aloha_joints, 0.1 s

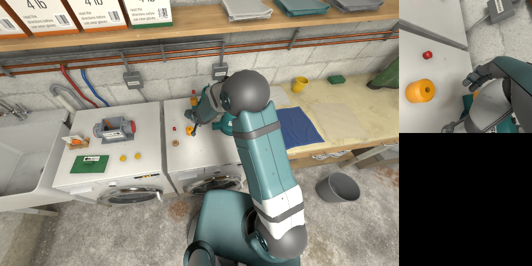R joints -38 44 109 -15 -30, 521 361 146, 31 -15 -94, 46 89 2, 72, tips 15 3 125, 21 90 125, 4 90 125. Torso joints 792. Base. Head 15 58. Camera 6 191 879, 51 14 -85, 26 -97 0
[-0.670, 0.764, 1.906, -0.263, -0.532, 0.75, 0.015, 0.003, 0.125, 0.021, 0.090, 0.125, 0.004, 0.090, 0.125, 0.792, 0.000, 0.000, 0.000, 0.262, 1.012]

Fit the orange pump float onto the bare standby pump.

[-0.720, 0.868, 1.881, -0.373, -0.679, 0.75, 0.015, 0.003, 0.125, 0.021, 0.090, 0.125, 0.003, 0.091, 0.125, 0.792, 0.000, 0.000, 0.000, 0.260, 1.010]
